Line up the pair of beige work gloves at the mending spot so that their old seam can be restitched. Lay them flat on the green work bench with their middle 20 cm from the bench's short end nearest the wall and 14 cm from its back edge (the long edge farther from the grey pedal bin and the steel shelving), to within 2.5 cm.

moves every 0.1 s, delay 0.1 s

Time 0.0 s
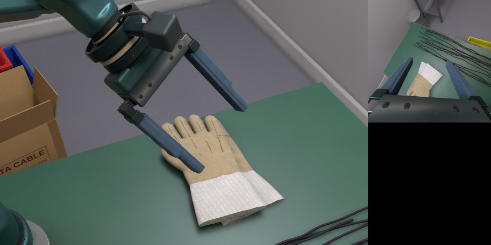C545 R512593335565575490444539428080

hold
R497503504499497501500
R494508510497493503500
R489514517495488506500
R485520523494484508500
R483523527493482509500
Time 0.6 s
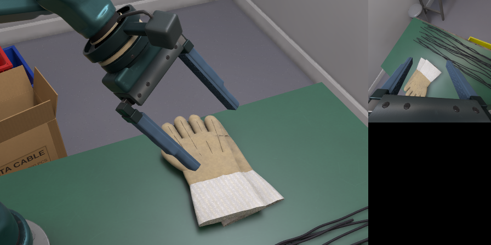C545 R509596339563577493449534421080

R481525529493480509500
R481526529493480509500
R481528529494479509500
R481529529494479509500
R481530528494479509500
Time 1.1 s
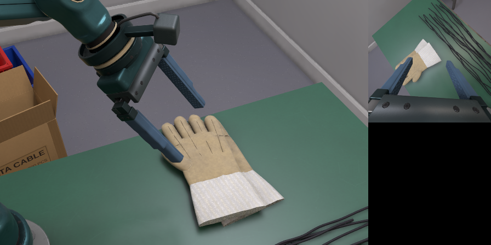C545 R502607351554584501470520407080

R481531528493479509500
R481532527494479509500
R482534526494479509500
R482535525494479508500
R483538523494479508500
